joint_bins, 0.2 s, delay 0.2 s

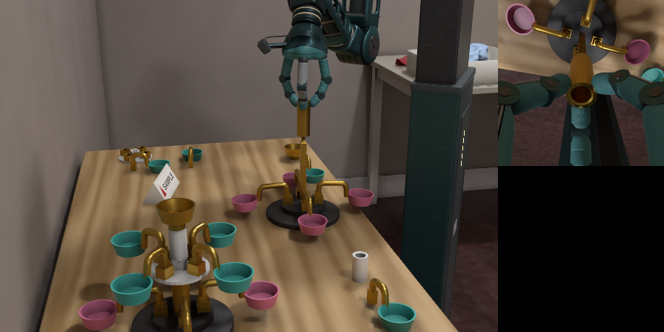R joints -78 -1 135 17 -96 160, 115 309 262, 1 2 -100, 26 -96 -1, 21, tips 0 -19 151, 17 10 152, -16 9 151. Torso joints 825. Base. Camera -359 1557 598, 41 -85 -34, -90 -43 -2

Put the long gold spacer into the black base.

128 125 123 128 136 125 11 128 128 128 128 128 128 128 128 128 128 128 128 128
